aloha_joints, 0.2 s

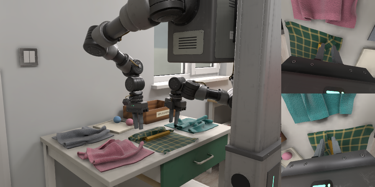R joints 3 13 -39 115 29 -106 -79, 376 -154 69, 10 0 -99, -99 -3 -10, 24. L joints 77 5 -119 91 -61 -6 88, 413 62 75, -12 0 -99, 99 3 -12, 23. Torso joints 869. Base. Camera -420 796 410, 74 -66 -15, -67 -74 0
[1.347, 0.081, -2.070, 1.584, -1.065, -0.110, 1.532, 0.21, 0.048, 0.219, -0.680, 2.003, 0.503, -1.855, -1.386, 0.22, 0.869, 0.000, 0.000, 0.000]

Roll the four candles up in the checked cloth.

[1.337, 0.053, -2.069, 1.363, -1.083, 0.138, 1.363, 0.21, 0.051, 0.191, -0.636, 1.954, 0.510, -1.868, -1.444, 0.22, 0.869, 0.000, 0.000, 0.000]
